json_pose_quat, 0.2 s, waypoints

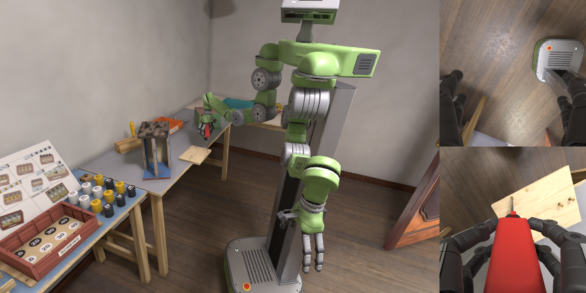R 327 -562 949, 6 5 -100, 82 57 8, 34, tips 19 -24 145, 18 27 146, -18 24 145, -18 -25 145. L 173 473 1066, 0 0 -100, 0 -100 0, 126, tips 18 74 147, 18 -74 147, -18 -74 147, -18 74 147. Base. Camera 509 874 1620, -17 -87 -47, -98 17 5
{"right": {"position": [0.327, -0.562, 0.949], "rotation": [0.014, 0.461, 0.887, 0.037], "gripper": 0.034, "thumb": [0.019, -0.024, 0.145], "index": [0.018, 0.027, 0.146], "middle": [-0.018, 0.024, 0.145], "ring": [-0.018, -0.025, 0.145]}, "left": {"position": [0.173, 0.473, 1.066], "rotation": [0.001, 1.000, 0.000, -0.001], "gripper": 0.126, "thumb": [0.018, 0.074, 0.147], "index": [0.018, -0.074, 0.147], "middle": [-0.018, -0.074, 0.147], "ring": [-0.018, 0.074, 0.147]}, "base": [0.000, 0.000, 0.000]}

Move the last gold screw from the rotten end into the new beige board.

{"right": {"position": [0.333, -0.582, 0.944], "rotation": [-0.040, 0.461, 0.881, 0.095], "gripper": 0.020, "thumb": [0.018, 0.013, 0.125], "index": [0.018, -0.026, 0.111], "middle": [-0.018, -0.028, 0.111], "ring": [-0.018, 0.027, 0.111]}}
